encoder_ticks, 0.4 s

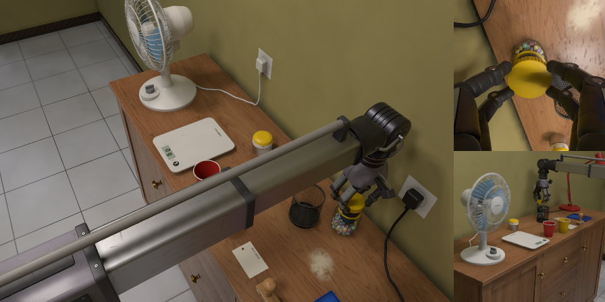R joints 89 212 214 0 -90 -168, 67 -906 120, 0 0 -100, 19 98 0, 40, tips 19 -28 146, 18 28 146, -18 29 146, -18 -28 146. Torso joints 836. Camera -251 -362 868, 59 -35 -73, -50 -87 0
3060,212,214,2051,1026,137,40,19,-28,146,18,28,146,-18,29,146,-18,-28,146,836

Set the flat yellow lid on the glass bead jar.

3061,212,214,2051,1026,137,26,19,-19,144,19,15,143,-17,16,143,-17,-16,143,831
